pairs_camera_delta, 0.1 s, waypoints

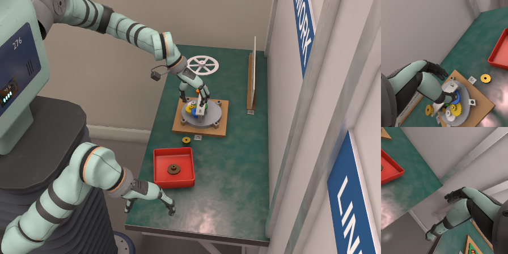R -96 189 901, 0 72 70, 100 -2 3, 81, tips 13 -10 103, 18 89 104, 3 90 105. L 8 -82 1236, -1 71 70, -97 -19 18, 44, tips 14 -11 104, 20 -68 105, 6 -67 105. Base. Camera 928, 1 -72 -70

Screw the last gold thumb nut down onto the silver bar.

R: position x=+0 y=+0 z=+0 rotation rx=+0.0 ry=-0.7 rz=-0.6 thumb thumb_x=+0 thumb_y=+0 thumb_z=+0 index index_x=+0 index_y=+0 index_z=+0 middle middle_x=+0 middle_y=+0 middle_z=+0 | L: position x=-18 y=+69 z=-6 rotation rx=+0.1 ry=-12.9 rz=-12.4 grip=-1 thumb thumb_x=+0 thumb_y=+0 thumb_z=+0 index index_x=+0 index_y=+0 index_z=+0 middle middle_x=+0 middle_y=-1 middle_z=+0 | base forward=+0 left=-1 turn_left=+0.0
